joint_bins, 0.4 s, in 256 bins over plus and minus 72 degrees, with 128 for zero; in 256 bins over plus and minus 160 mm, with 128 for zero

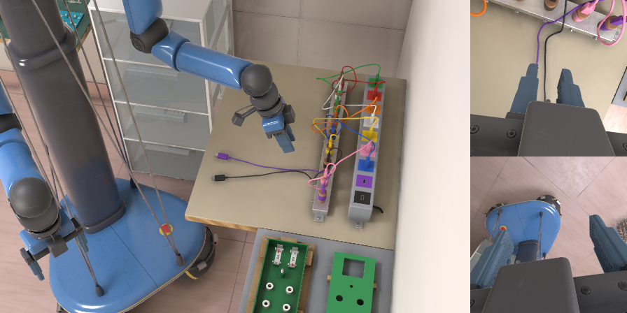R joints 7 4 112 0 -115 -7, 441 -261 221, 0 0 -100, 0 -100 0, 94. L joints 19 -6 103 -7 -76 29, 449 369 130, 29 23 -93, 72 -69 6, 26. Torso joints 818. Base. Camera 1222 -356 1387, -51 37 -78, 62 79 -3

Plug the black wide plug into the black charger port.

128 128 128 128 128 128 255 125 132 122 148 93 139 71 128 128 128 128
